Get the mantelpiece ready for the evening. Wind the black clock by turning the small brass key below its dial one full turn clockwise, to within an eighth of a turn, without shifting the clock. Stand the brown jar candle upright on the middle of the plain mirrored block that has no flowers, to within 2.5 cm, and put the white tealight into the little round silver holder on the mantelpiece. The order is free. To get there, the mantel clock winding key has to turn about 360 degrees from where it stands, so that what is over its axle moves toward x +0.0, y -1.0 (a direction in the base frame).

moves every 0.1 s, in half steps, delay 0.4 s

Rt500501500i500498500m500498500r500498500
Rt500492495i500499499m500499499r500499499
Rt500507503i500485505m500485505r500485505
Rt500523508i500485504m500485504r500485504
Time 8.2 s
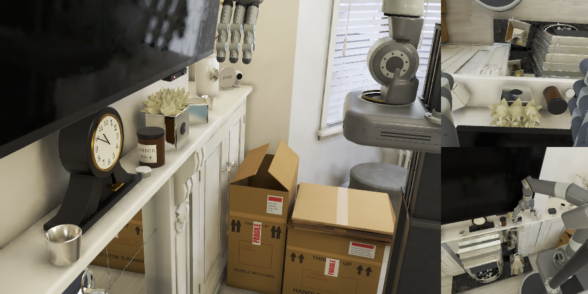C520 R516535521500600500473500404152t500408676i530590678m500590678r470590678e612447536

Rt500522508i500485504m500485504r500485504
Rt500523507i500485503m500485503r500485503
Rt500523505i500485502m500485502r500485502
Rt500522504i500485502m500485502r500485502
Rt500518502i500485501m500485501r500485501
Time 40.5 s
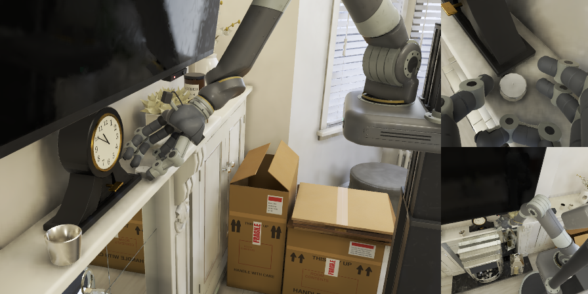C520 R461597480435560453441499581055t500461676i530537679m500539678r470475619e559472506

Rt500506500m500498501
Rt500506500
Rt500506500m500497501
Rt500506500
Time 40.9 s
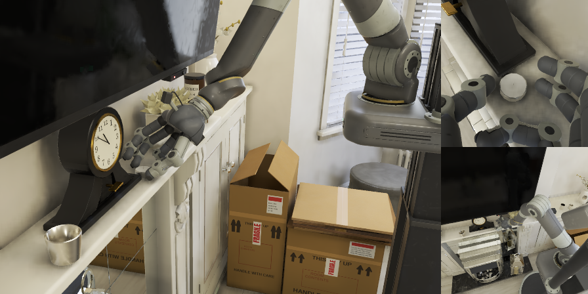C520 R461597480435560453441499581049t500464676i530537679m500537678r470475619e559472506

Rm500497501
Rt500503500m500496500
Rm500496500
Rt500503500m500495500
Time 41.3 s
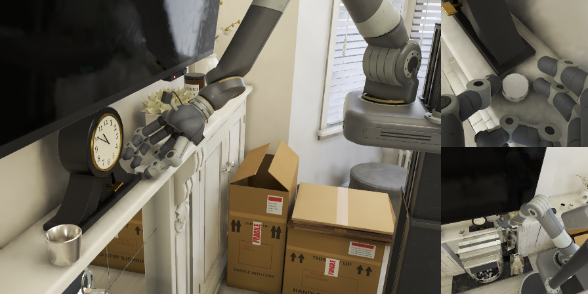C520 R460597480435560453441499581041t500471676i530537679m500535679r470475619e559472506

Rt500504499m500495499
Rt500505499
Rt500506498
R504494502
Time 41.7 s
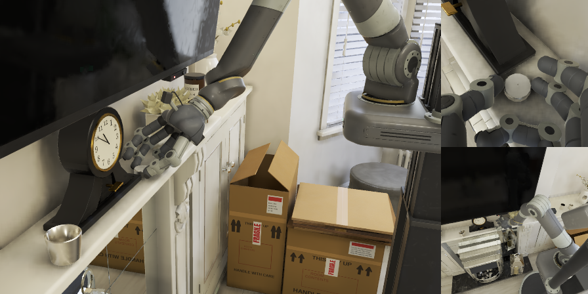C520 R460597480435560453441499581036t500474676i530537679m500533680r470475619e559472506

R508486505
R509482506
R509484506
R505490504
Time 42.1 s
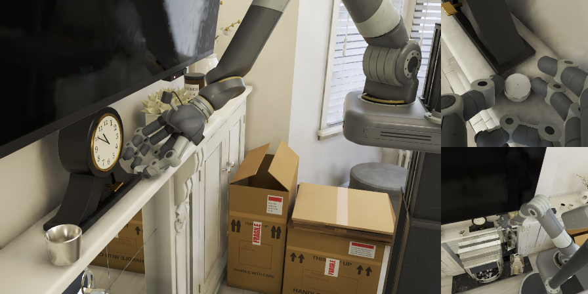C520 R460597480435560453441499581034t500475676i530537679m500532680r470475619e559472506

hold
hold
R512498493503500501500
R525494480504498502500e523492484
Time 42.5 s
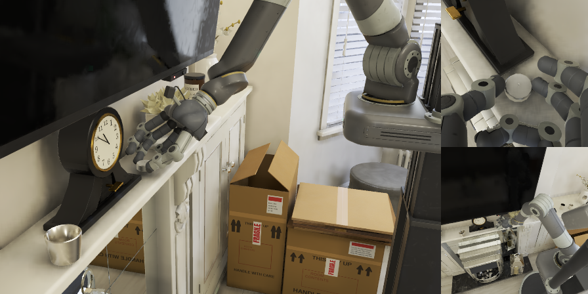C520 R462593481435560454441499581034t500476676i530537679m500533680r470475619e561469508

R539490457503496505500e534490472
R543490433504498507500
R533490416502502508500
R519486406497504507500
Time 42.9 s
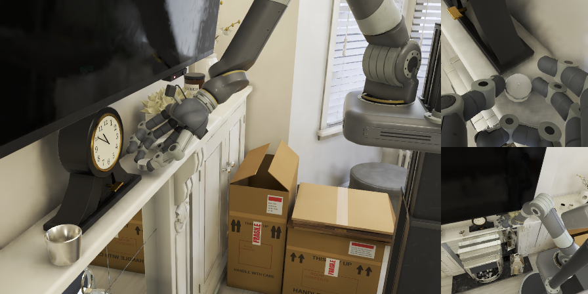C520 R463593481435560454441499581034t500476676i530537679m500533680r470475619e562468508

R506486403494506506500e530510449
R494486403491508505500e527518441
R487488402491508505500e522526440
R481488404493508507500
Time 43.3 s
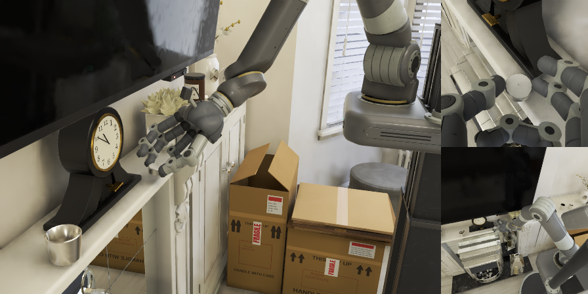C520 R471590467433558454441494580034t500476676i530537679m500533680r470475619e571467500

R475490405494508509500
R471492407494506509500
R468492407494506509500e514548439
R465490409494504509500e516552438
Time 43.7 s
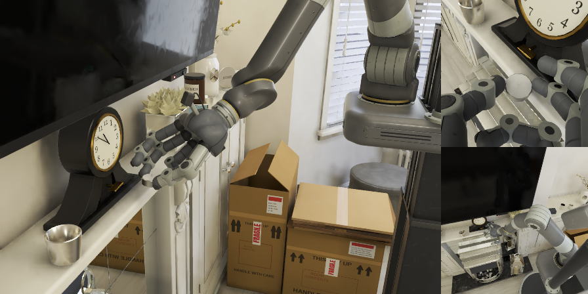C520 R471587446428553455445496583034t500476676i530537679m500533680r470475619e576470489

R467490412494502509500e509552445
R468490421494502509500
R474494443495502508500
R482496464
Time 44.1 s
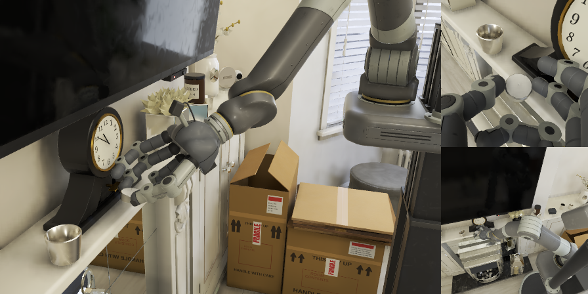C520 R464585425423547456450497586034t500476676i530537679m500533680r470475619e579479476

R492496484
R499498498498500501500
R499498503
hold
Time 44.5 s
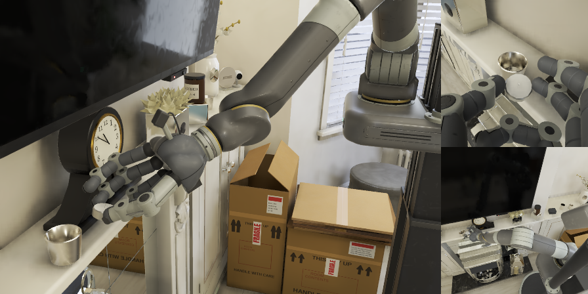C520 R458584407420541456451498587034t500476676i530537679m500533680r470475619e581489466

hold
hold
R494498499
R488500496
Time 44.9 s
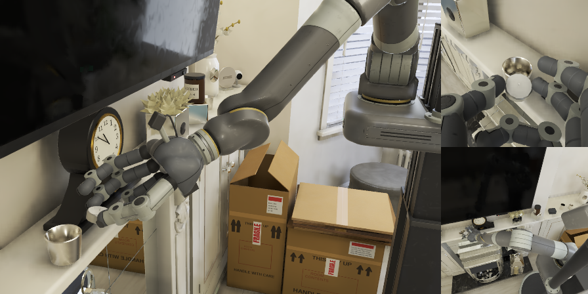C520 R457583405420540456451499587034t500476676i530537679m500533680r470475619e581491465

R479500489500498500500
R471500483
R464498480
R462500481
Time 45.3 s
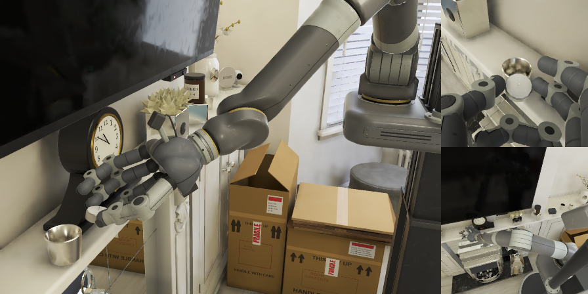C520 R456583405420540456451499587034t500476676i530537679m500533680r470475619e580491465

R470500481498500501500
R478504488
R489508493
R494512499
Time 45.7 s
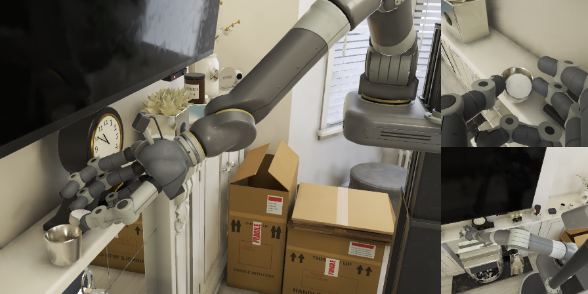C520 R450583401420540455450499587034t500476676i530537679m500533680r470475619e576495465

R497512499
R500510500
R501506502
R501502502
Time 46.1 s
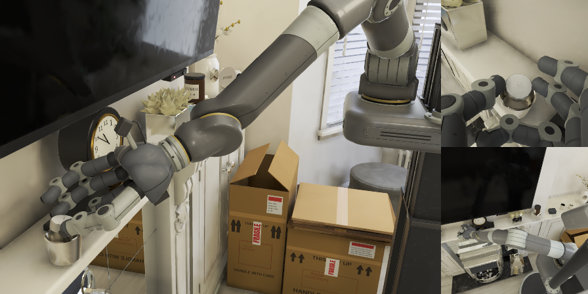C520 R445584398420539455451499587034t500476676i530537679m500533680r470475619e572499464

hold
hold
Rt500495500m500505501
Rt500496499
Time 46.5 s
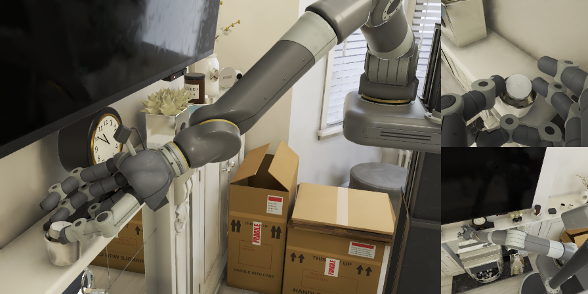C520 R444587398420539455450499587034t500476676i530537679m500533680r470475619e571501464

Rm500506501
Rt500495500m500503499
Rt500493501m500502499
Rt500492501m500502499
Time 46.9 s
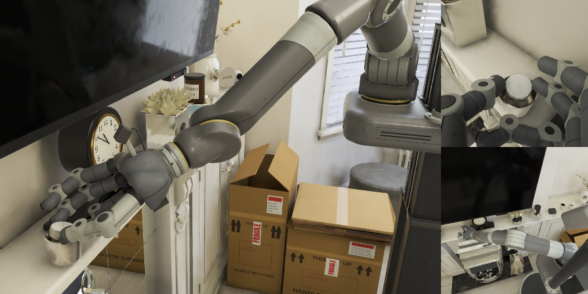C520 R444587398420539455450499587035t500476676i530537679m500534681r470475619e571501464

Rt500493501m500502499
Rm500502499
Rm500502499
Rm500502499
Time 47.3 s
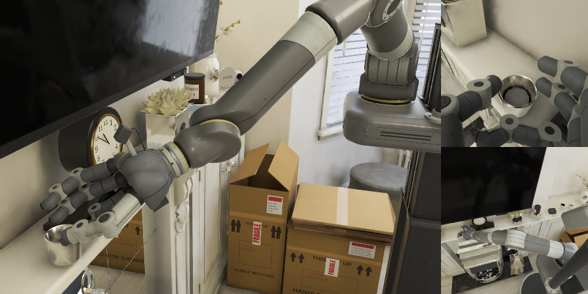C520 R444587398420539455450499587046t500470675i530537679m500539681r470475619e571501464

Rm500502499
Rm500502499
R501500502m500502499
R511496507
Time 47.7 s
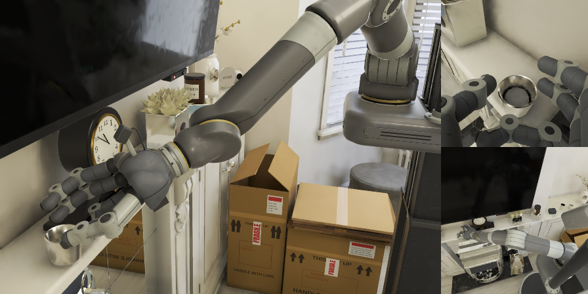C520 R444587398420539455450499587054t500464676i530537679m500541680r470475619e571501464

R527492514
R552492520m500501500e537468499
R572496521e552464496
R586500522e561464496
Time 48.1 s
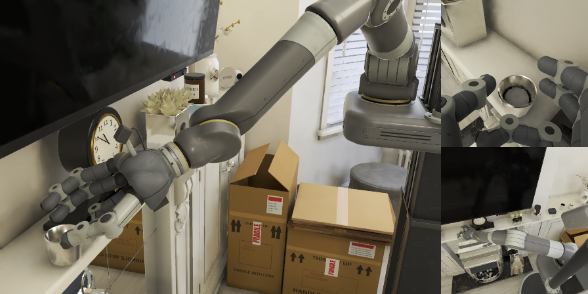C520 R444587398420539455450499587056t500464676i530537679m500543678r470475619e571501464

R593504521e565466495
R593504521500500500500e563470496
R587504519
R565504514
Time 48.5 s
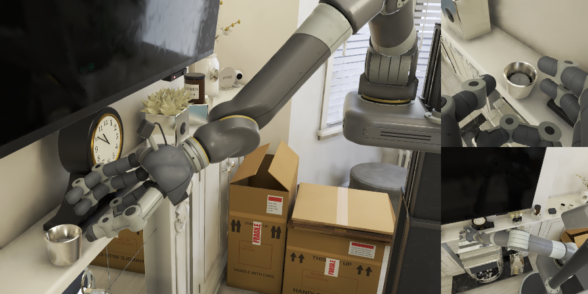C520 R455585402420539454450499587057t500464676i530537679m500544678r470475619e578494464

R540504508
R518502503
hold
hold
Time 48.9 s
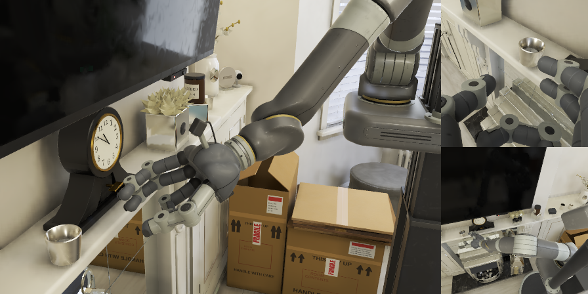C520 R475586406420539454450499587057t500464676i530537679m500544678r470475619e592486464

hold
Rt500492500i500505500m500498500r500545552
Rt500484500i500513500m500506500r500564557
Rr500561545
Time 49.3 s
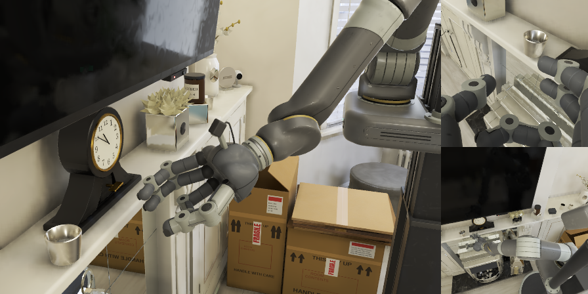C520 R481587407420539454450499587057t500464676i530537679m500544678r470475619e596485464

hold
Rr500524505
hold
Rr500510501
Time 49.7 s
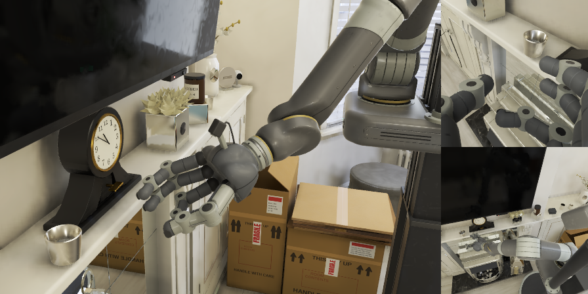C520 R480587407420539454450499587063t500458676i530541679m500544678r470503663e596485464

hold
hold
Rr500501500
hold
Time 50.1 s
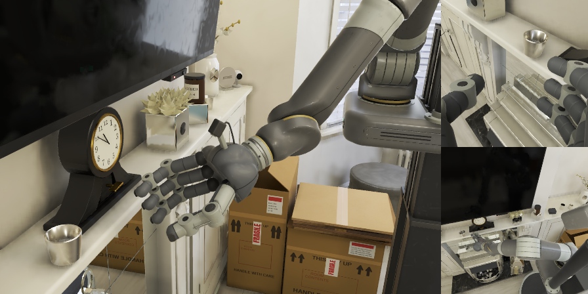C520 R480587407420539454450499587078t500448676i530550679m500550678r470547678e596485464

hold
hold
hold
hold
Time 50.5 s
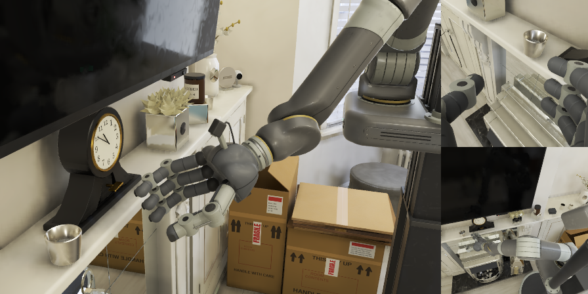C520 R480587407420539454450499587079t500448676i530550678m500550678r470550678e596485464

hold
hold
hold
hold
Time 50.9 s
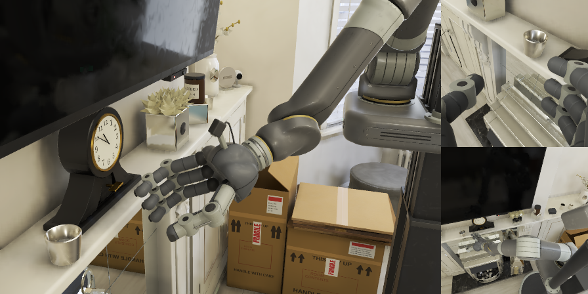C520 R480587407420539454450499587079t500448676i530550678m500550678r470550678e596485464

hold
hold
hold
hold
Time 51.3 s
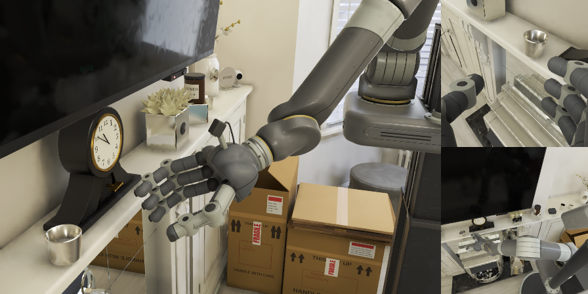C520 R480587407420539454450499587079t500448676i530550678m500550678r470550678e596485464

done
